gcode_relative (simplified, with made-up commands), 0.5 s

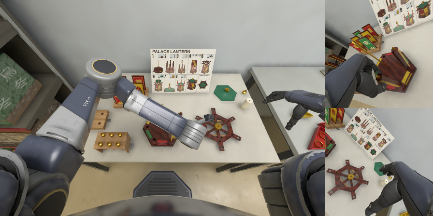R 346 -432 336, 0 1 -100, 97 26 1, 96, tips 15 -12 123, 21 106 124, 4 106 125, -13 107 122, -28 104 102. L 343 -46 194, 0 -1 -100, -87 -49 1, 15, tips 16 -26 124, 15 -67 125, 7 -44 64, -10 -43 57, -22 -42 51. Base. Head 0 57. Camera 103 -2 753, 54 0 -84, 0 -100 0

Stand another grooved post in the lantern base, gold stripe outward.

T2 G91 G1 X0.0 Y-0.1 Z12.5 A0.0 B0.0 C0.0 S19.2
T2 M100 (middle) -0.7 0.2 6.7
T2 M100 (ring) 0.1 0.2 4.2
T2 M100 (little) 0.0 -0.3 2.7
